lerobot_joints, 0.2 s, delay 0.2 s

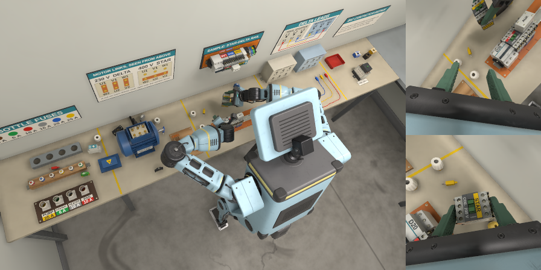R joints 102 30 -98 93 -118 42 10, 607 -47 130, 50 44 -75, 83 -49 26, 64. L joints 121 42 -107 136 -135 68 37, 456 104 213, 65 -24 -72, -74 -43 -52, 55. Torso joints 466. Base. Camera -41 650 1560, 30 -29 -91, -43 -89 14
{"right_j1.pos": 102.1, "right_j2.pos": 30.4, "right_j3.pos": -97.7, "right_j4.pos": 92.7, "right_j5.pos": -118.1, "right_j6.pos": 41.6, "right_j7.pos": 9.7, "right_grip.pos": 58, "left_j1.pos": 120.6, "left_j2.pos": 42.4, "left_j3.pos": -107.2, "left_j4.pos": 136.0, "left_j5.pos": -135.3, "left_j6.pos": 68.5, "left_j7.pos": 37.4, "left_grip.pos": 50, "t1.pos": 466.1, "forward.pos": 0.0, "left.pos": 0.0, "turn_left.pos": 0.0}

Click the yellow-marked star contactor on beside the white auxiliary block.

{"right_j1.pos": 112.4, "right_j2.pos": 39.1, "right_j3.pos": -101.4, "right_j4.pos": 118.7, "right_j5.pos": -135.0, "right_j6.pos": 64.3, "right_j7.pos": 18.3, "right_grip.pos": 48, "left_j1.pos": 120.4, "left_j2.pos": 42.3, "left_j3.pos": -107.3, "left_j4.pos": 135.9, "left_j5.pos": -135.6, "left_j6.pos": 68.5, "left_j7.pos": 37.5, "left_grip.pos": 50, "t1.pos": 466.7, "forward.pos": 0.0, "left.pos": 0.0, "turn_left.pos": 0.0}
